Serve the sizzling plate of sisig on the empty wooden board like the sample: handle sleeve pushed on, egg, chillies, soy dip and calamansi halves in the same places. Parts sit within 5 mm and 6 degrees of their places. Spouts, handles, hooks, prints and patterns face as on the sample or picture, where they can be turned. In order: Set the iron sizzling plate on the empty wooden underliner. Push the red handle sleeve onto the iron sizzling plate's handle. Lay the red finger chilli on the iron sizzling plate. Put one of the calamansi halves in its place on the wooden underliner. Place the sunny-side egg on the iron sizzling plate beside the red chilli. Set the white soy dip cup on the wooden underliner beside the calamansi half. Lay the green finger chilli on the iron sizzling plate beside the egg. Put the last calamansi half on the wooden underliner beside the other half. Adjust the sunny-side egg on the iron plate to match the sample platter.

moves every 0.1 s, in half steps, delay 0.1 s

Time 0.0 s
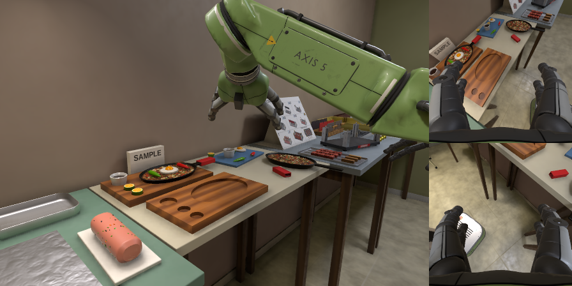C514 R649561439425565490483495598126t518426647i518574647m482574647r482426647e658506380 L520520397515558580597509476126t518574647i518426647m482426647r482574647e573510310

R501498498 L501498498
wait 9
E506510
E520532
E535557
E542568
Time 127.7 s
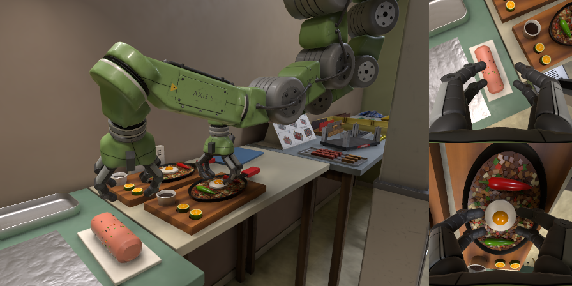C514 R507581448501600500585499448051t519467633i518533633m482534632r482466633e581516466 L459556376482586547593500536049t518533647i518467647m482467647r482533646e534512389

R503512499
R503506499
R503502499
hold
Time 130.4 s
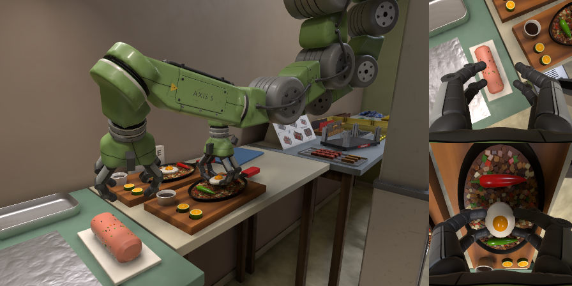C514 R506582447500600499577499436039t519472631i518527631m482527631r482473631e581517465 L459556376482586547593500536049t518533647i518467647m482467647r482533646e534512389

R504510497
R504512497
R505510498
R504508500
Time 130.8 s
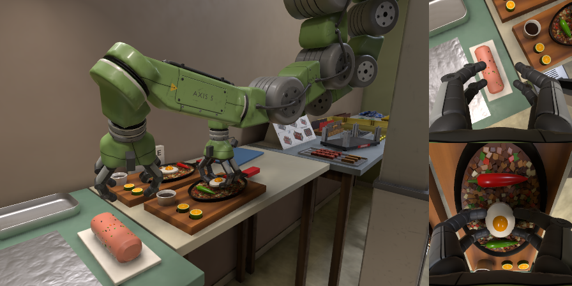C514 R506584446500600500577499436039t519472631i518527631m482527631r482473631e581517465 L459556376482586547593500536049t518533647i518467647m482467647r482533646e534512389

R504506500i500496499
hold
hold
hold
hold
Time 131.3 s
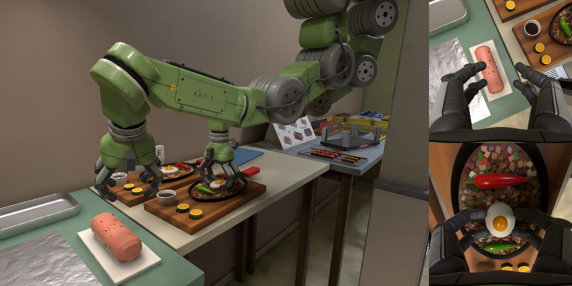C514 R507585446500600499577499436039t519472630i518527631m482527631r482473631e582518465 L459556376482586547593500536049t518533647i518467647m482467647r482533646e534512389

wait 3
Rt500501499i500498499m500498499r500503499
Rt500499500i500499500m500499500r500501500
Ri500501500m500501500r500499500
Rt500498500i500502500m500502500r500498500
Rt500498500i500503500m500502500r500498500
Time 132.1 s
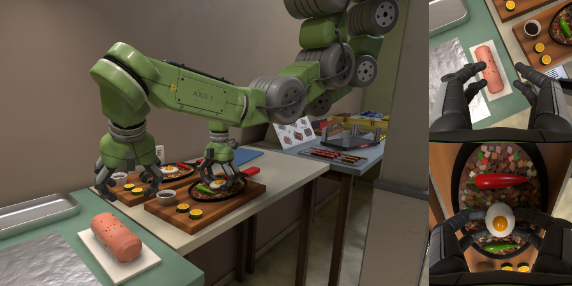C514 R507585446500600499577499436041t519471631i518528631m482528631r482472631e582518465 L459556376482586547593500536049t518533647i518467647m482467647r482533646e534512389

Rt500497500i500503500m500503500r500497500
R503498499t500496503i500506503m500506503r500494503
Rm500505503r500495503
Ri500503502r500497502
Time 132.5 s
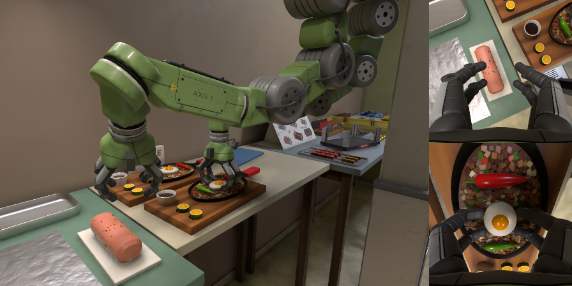C514 R507585446500600499577500436050t519467632i518533633m482533633r482467633e582518465 L459556376482586547593500536049t518533647i518467647m482467647r482533646e534512389

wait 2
R504496502
R504494502
R503494499
R503486499
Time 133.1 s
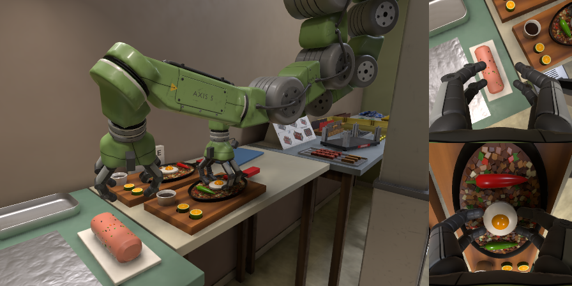C514 R507584446500600500577500436052t519466633i518534634m482534634r482466634e582518465 L459556376482586547593500536049t518533647i518467647m482467647r482533646e534512389

R503470499
R508450506500502500500
R518432518499504502500
R533432532496516504500
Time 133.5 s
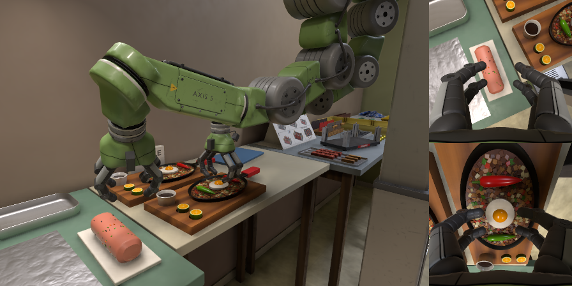C514 R507576447500600499576500435052t519466633i518534634m482534634r482466634e582516465 L459556376482586547593500536049t518533647i518467647m482467647r482533646e534512389

R547444545491532509500
R553460551490544511500
R551470550489548513500
R548478548490550515500
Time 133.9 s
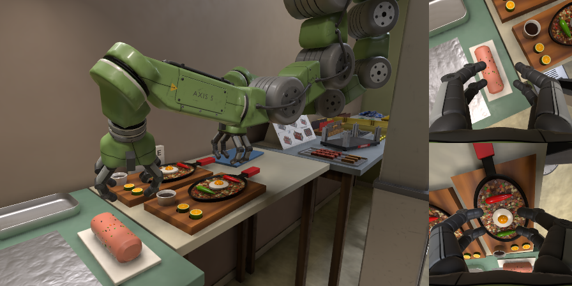C514 R515566455493600495562500421052t519466633i518534634m482534634r482466634e594519471 L459556376482586547593500536049t518533647i518467647m482467647r482533646e534512389

R549482546492550516500
R549484546494550517500
R549486544497550516500
R549488544498548517500
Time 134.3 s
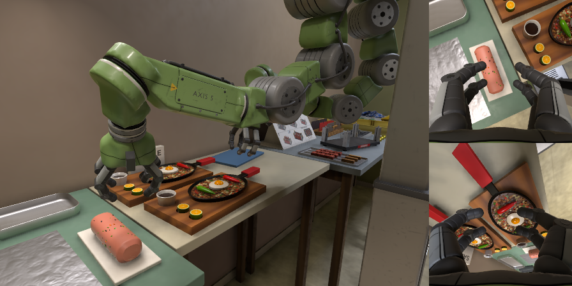C514 R526561466476597494524500403052t519466633i518534634m482534634r482466634e612525475 L459556376482586547593500536049t518533647i518467647m482467647r482533646e534512389

R549488546500548518500
R549490546500550518500
R548490544502550519500
R548490544505548518500
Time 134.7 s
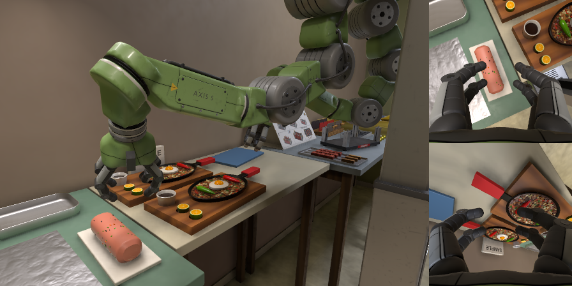C514 R535559476463593504488500401052t519466633i518534634m482534634r482466634e629528476 L459556376482586547593500536049t518533647i518467647m482467647r482533646e534512389

R549488546505548516500
R549490546506540514500
R547490545505530512500
R538492536504518506500
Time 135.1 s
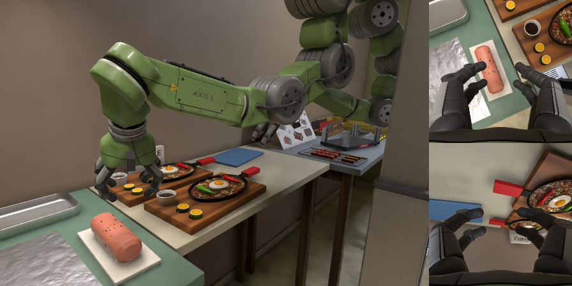C514 R544557485456588519459500409052t519466633i518534634m482534634r482466634e644528476 L459556376482586547593500536049t518533647i518467647m482467647r482533646e534512389

R524496523
R513498513
hold
hold
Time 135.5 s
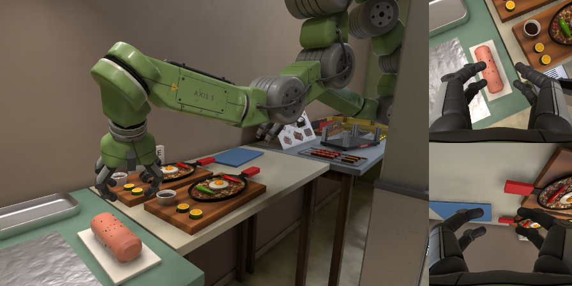C514 R550555491456586524452500412052t519466633i518534634m482534634r482466634e650526475 L459556376482586547593500536049t518533647i518467647m482467647r482533646e534512389

R502500501
hold
hold
hold
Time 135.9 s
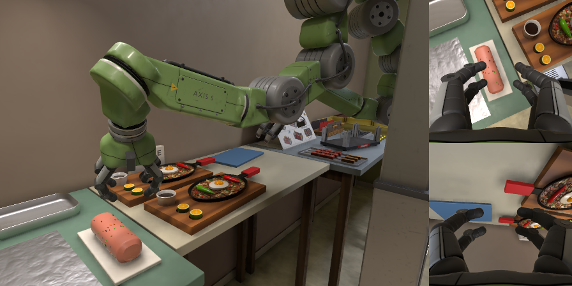C514 R550555491456586524452500412052t519466633i518534634m482534634r482466634e650526475 L459556376482586547593500536049t518533647i518467647m482467647r482533646e534512389

hold
hold
hold
hold
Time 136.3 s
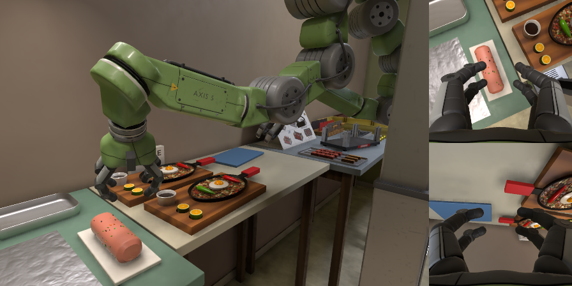C514 R550555491456586524452500412052t519466633i518534634m482534634r482466634e650526475 L459556376482586547593500536049t518533647i518467647m482467647r482533646e534512389

done
